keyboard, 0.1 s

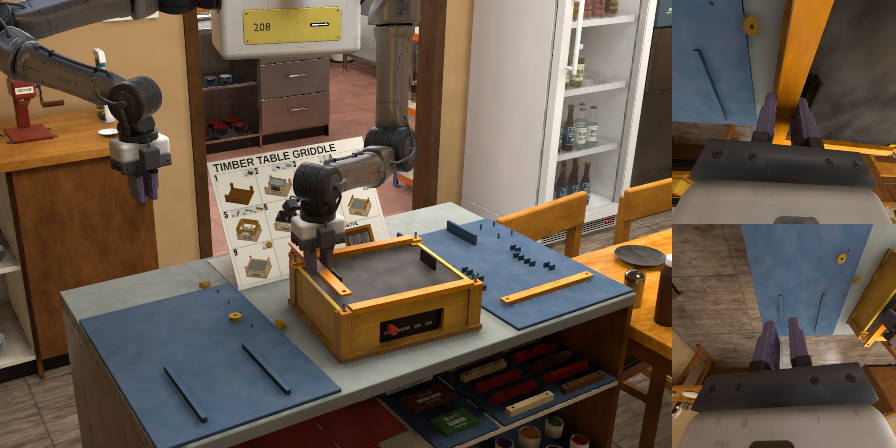R -351 515 1390, 0 100 0, 78 0 63, 15. L -35 692 1454, 0 100 0, 91 0 42, 21. Base. Camera 846, 0 38 92, 100 0 0

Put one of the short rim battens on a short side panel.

L> a1 f5 x21
